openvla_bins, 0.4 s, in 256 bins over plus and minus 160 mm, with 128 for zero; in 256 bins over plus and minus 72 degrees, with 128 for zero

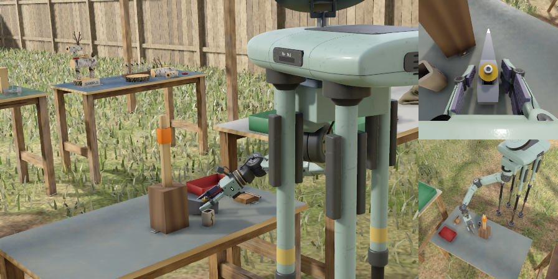R -20 237 2189, -80 60 6, -10 -23 97, 53. Base. Camera 784, -4 -97 -24

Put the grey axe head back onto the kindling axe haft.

128 128 128 128 128 128 25 128 128 128
